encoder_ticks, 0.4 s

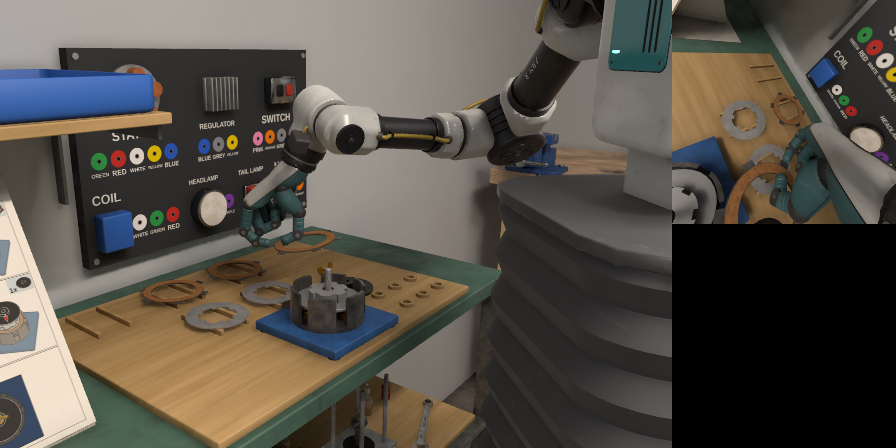R joints -12 52 118 35 -75 39, 378 -413 103, -17 5 -98, 95 -26 -18, 7, tips 18 30 107, 19 62 108, 6 43 65, -10 40 59, -20 38 56. Torso joints 437. Base. Camera 397 515 405, -12 -95 -27, -99 12 1
1913,2644,3395,2443,1199,2494,7,18,30,107,19,62,108,6,43,65,-10,40,59,-20,38,56,437,0,0,2048

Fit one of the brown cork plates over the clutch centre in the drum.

2021,2393,3465,2323,903,2401,0,18,36,104,20,54,104,7,43,65,-10,40,58,-20,38,57,437,0,0,2048
